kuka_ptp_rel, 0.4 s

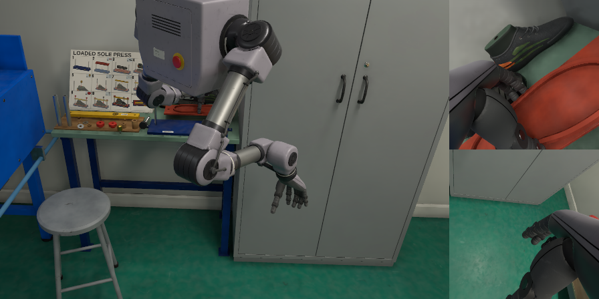R joints -50 6 130 0 -59 0, 142 -301 848, -28 -9 -96, 96 6 -29, 96, tips 15 -12 123, 26 105 124, 5 106 125, -16 106 122, -40 102 103. L joints 2 18 81 -11 -58 50, 472 472 836, -1 3 -100, -73 -69 -1, 73, tips 14 -4 126, 25 -93 126, 5 -91 126, -12 -43 56, -28 -40 51. Torso joints 565. Base. Camera -769 -889 1691, 62 59 -51, 71 -71 4

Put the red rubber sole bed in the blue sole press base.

R: PTP_REL {A1 -0.09, A2 0.48, A3 0.04, A4 0.11, A5 0.05, A6 0.38}
L: PTP_REL {A1 -3.07, A2 8.61, A3 15.37, A4 7.90, A5 -12.57, A6 1.16}
L: GRIP(58.5)
